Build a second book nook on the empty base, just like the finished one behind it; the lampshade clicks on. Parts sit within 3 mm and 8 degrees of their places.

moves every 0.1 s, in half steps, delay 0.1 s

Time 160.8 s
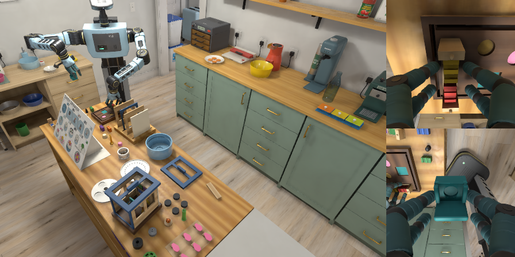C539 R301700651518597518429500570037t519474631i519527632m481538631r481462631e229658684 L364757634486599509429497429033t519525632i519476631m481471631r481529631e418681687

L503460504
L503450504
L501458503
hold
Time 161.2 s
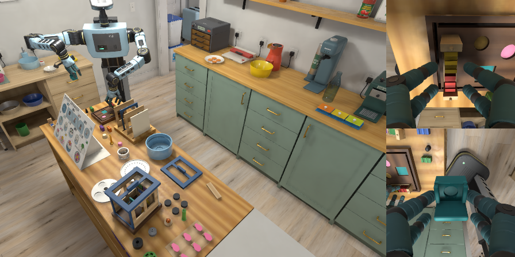C539 R301700651518597518429500570037t519474631i519527632m481538631r481462631e229658684 L364750634486599509430496429033t519525631i519475631m481474631r481526631e419679687

L501490503
hold
hold
hold
R518514495 L519484512498502499500
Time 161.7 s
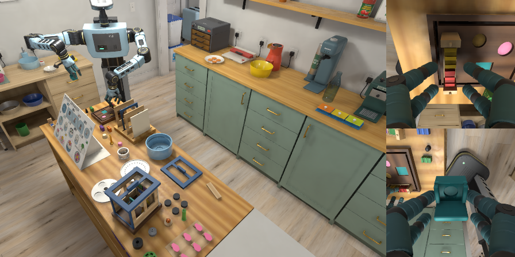C539 R301700651518597518429500570037t519474631i519527632m481538631r481462631e229658684 L364749634486599509429497429033t519525631i519475631m481474631r481526631e420677687

R535534488 L536466522498504499500
R561560476497500501500 L564444538496508498500
R580580468496500503500 L584428550496514498500
R595594462 L601416558495518496500
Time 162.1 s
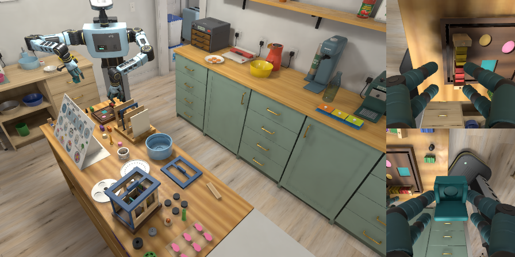C539 R307707648518597518429500570037t519474631i519527632m481538631r481462631e232658681 L370743638487599508428496431033t519525631i519475631m481474631r481526631e426675689

R603604459496500503500 L610412565495524496500
R603608457494500504500 L614412567495530493500
R605610458491500505500 L619414567493534492500e592454581
R605608458491500505500 L620416568494536490500e582452587
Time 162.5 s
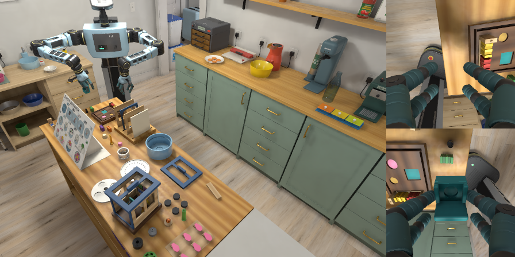C539 R324724641515597517429499570037t519474631i519527632m481538631r481462631e246663669 L388729648491599505419495442033t519525631i519475631m481474631r481526631e444667699

R604608460491500505500 L621418566494534490500
R600606460492500503500e619540463 L620420568495530491500
R594600464492500503500e618542473 L621422566497526492500
R575580470492500503500 L618424565497522492500
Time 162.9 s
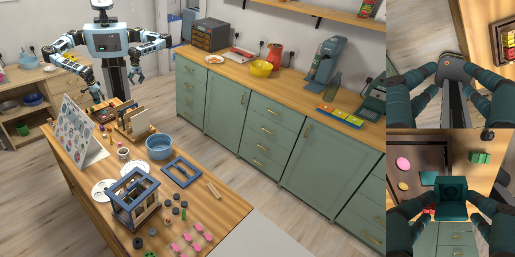C539 R340742634512598515428498570037t519474631i519527632m481538631r481462631e265670660 L408715658496600501409497458033t519525631i519475631m481474631r481526631e458660715

R557560479493500501500 L610428561498518495500
R532534489 L591440551500514496500
R513516495 L567454540500510496500
L540472524
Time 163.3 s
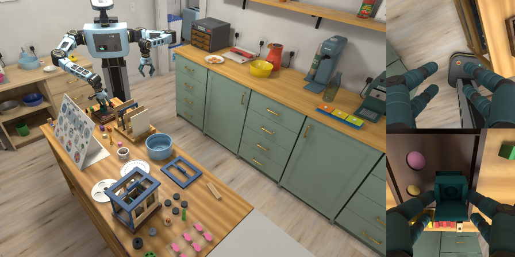C539 R350752630511599512428499570037t519474631i519527632m481538631r481462631e278675658 L426704667499600499405498468033t519525631i519475631m481474631r481526631e465658732

L519486512501504498500
hold
L499498502
R499498502
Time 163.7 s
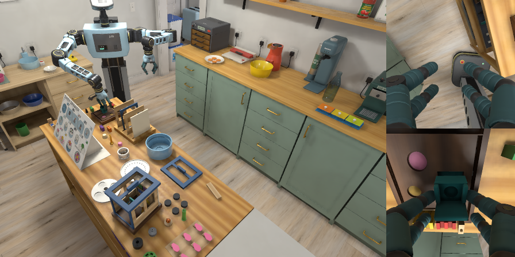C539 R350752630511599511428500570037t519474631i519527632m481538631r481462631e279675658 L430702669499600500405499470033t519525631i519475631m481474631r481526631e466658736

hold
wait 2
R496498500 L495498502
L493498501
hold
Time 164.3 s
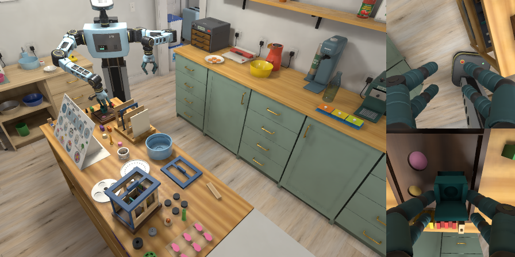C539 R350752630511599511428500570037t519474631i519527632m481538631r481462631e279675658 L430702669500600500405500470033t519525631i519475631m481474631r481526631e466658736

hold
hold
R497508501
R496516500503502499500
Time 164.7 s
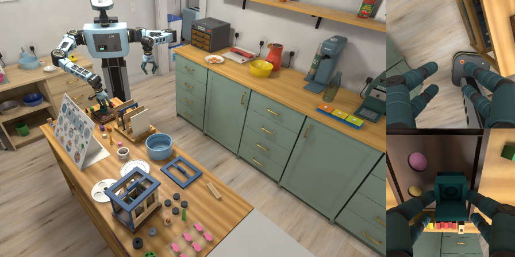C539 R350752630511599511428500570037t519474631i519527632m481538631r481462631e279675658 L429702669500600500405500470033t519525631i519475631m481474631r481526631e466658736

R496518500
R497512501
R497506501
R498504504
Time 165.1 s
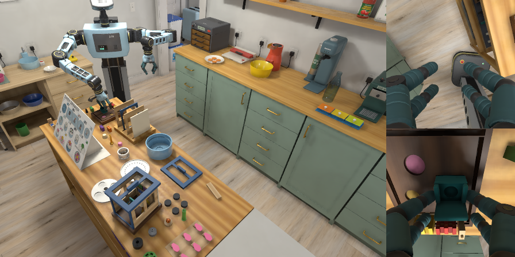C539 R349755629512599513429499571037t519474631i519527632m481538631r481462631e279677658 L429702669500600500405500470033t519525631i519475631m481474631r481526631e466658736

R499502502
R502502501
R502500501
R502500505
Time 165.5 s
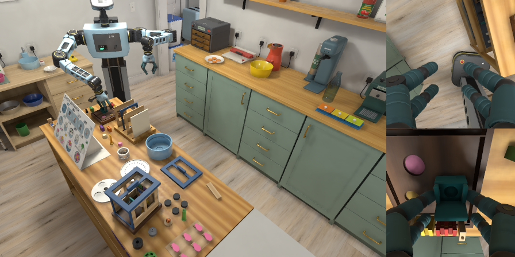C539 R350755629512599512429499571037t519474631i519527632m481538631r481462631e279677658 L429702669500600500405500470033t519525631i519475631m481474631r481526631e466658736

R500500504501500498500
R496500503503500495500
R496500500506500492500
R494500499509500491500
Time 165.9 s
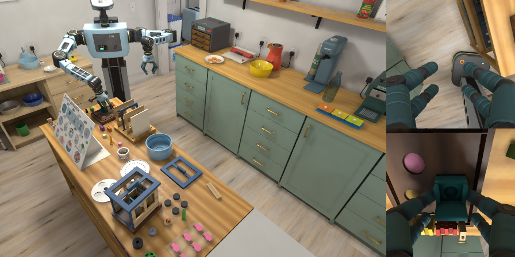C539 R350755630513598513429500570037t519474631i519527632m481538631r481462631e279677659 L430702669500600500405500470033t519525631i519475631m481474631r481526631e466658736

R494502499509500491500
R493504496508500493500
R495504497505500494500
hold
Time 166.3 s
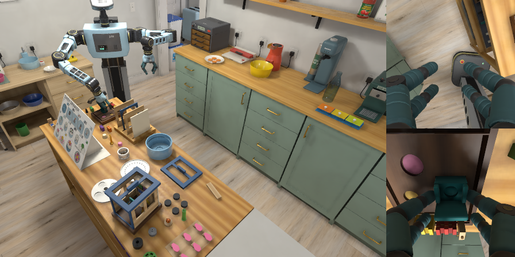C539 R349756629518597518429500570037t519474631i519527632m481538631r481462631e278679659 L429702669500600500405500470033t519525631i519475631m481474631r481526631e466658736

R497502501
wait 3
Rt500501500i500499499
Rt500501500i500499500
Rt500499500i500501500m500501500r500499500
Rt500497500i500502500m500504500r500496500
R496498503t500495500i500504500m500506500r500494500
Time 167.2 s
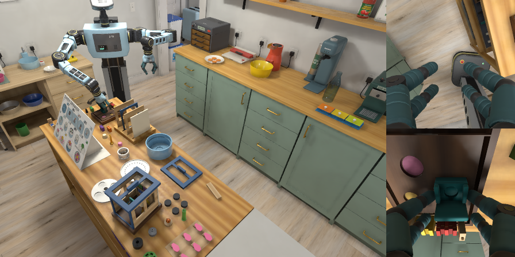C539 R349756629519596519429500570039t519473632i519529632m481538631r481462631e278680659 L430702669500600500405500470033t519525631i519475631m481474631r481526631e466658736

R496496503t500487499i500511499m500506500r500494500
R499490502t500490499i500509499m500501500r500499500
R499482502t500494500m500496500r500504500
R499464502i500502500
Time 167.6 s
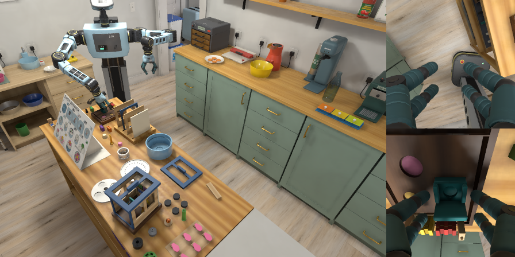C539 R349756629519596519429500570058t519463631i519537631m481543631r481457631e278679659 L429702669500600500405500470033t519525631i519475631m481474631r481526631e466658736

R497448501
R499438502
R497440501
R499458502
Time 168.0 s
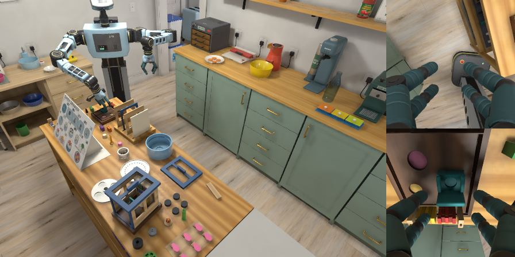C539 R349749629519596519429500570061t519461631i519539631m481539631r481461631e276676659 L429702669500600500405500470033t519525631i519475631m481474631r481526631e466658736

R497476501
hold
hold
hold
